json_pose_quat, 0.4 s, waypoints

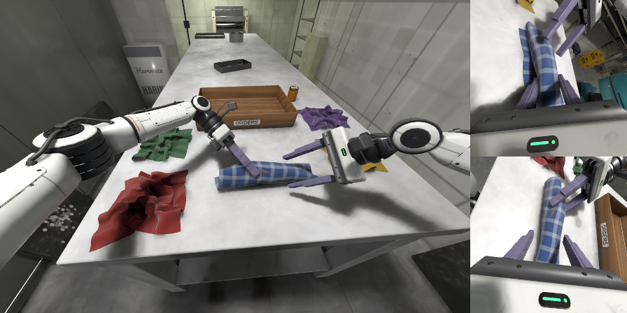R 458 -169 64, 27 63 -73, 92 6 40, 78. L 474 -58 44, -49 -66 -57, -73 -5 68, 50. Base. Head 0 45. Camera 152 0 431, 71 0 -71, 0 -100 0
{"right": {"position": [0.458, -0.169, 0.064], "rotation": [0.099, -0.585, -0.721, -0.357], "gripper": 0.078}, "left": {"position": [0.474, -0.058, 0.044], "rotation": [0.462, 0.726, -0.510, -0.014], "gripper": 0.050}, "base": [0.000, 0.000, 0.000], "head": [-0.001, 0.784]}

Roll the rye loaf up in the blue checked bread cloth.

{"right": {"position": [0.473, -0.157, 0.054], "rotation": [0.089, -0.577, -0.725, -0.366], "gripper": 0.086}, "left": {"rotation": [0.461, 0.726, -0.510, -0.014], "gripper": 0.043}, "head": [-0.003, 0.783]}
